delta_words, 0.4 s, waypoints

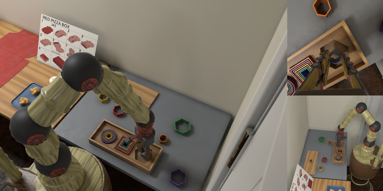R 8 1191 619, 0 100 0, 51 0 -86, 29. Base. Camera 1253, 0 78 63, 100 0 0

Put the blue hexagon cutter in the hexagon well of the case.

R left 1 down 11 close 5 B500500500
